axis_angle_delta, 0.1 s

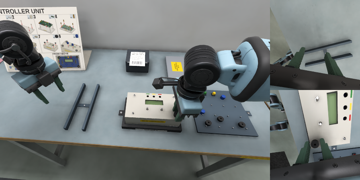R 437 -123 891, 0 0 -100, 100 8 0, 29. L 471 319 917, -1 0 -100, 87 -48 -1, 55. Base. Head 4 50. Camera 197 5 1291, 64 5 -77, 7 -100 0

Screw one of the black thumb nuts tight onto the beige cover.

right position: 0.0 0.0 0.1; rotation: -0.02 -0.01 1.00 26.7
left position: 0.0 0.0 0.0; rotation: 0.12 -0.54 -0.83 0.1
base: 0.0 0.0 0.0
